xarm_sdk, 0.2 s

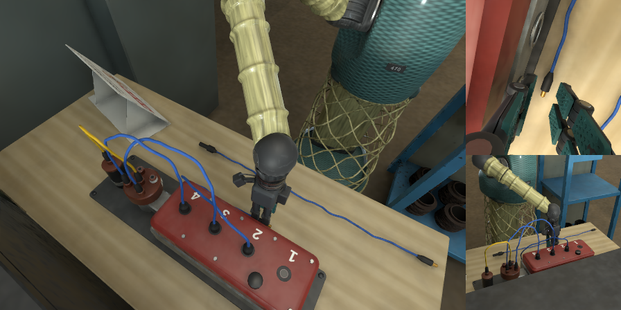R 840 -285 938, 8 4 -100, -99 14 -7, 29. Camera 1123 -275 1566, -55 -20 -81, -35 94 1
arm.set_servo_cartesian([839.9, -285.5, 937.7, -175.9, 2.8, -98.0])
arm.set_gripper_position(217)

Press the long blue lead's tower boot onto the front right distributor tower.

arm.set_servo_cartesian([839.9, -285.9, 938.1, -175.8, 2.8, -97.9])
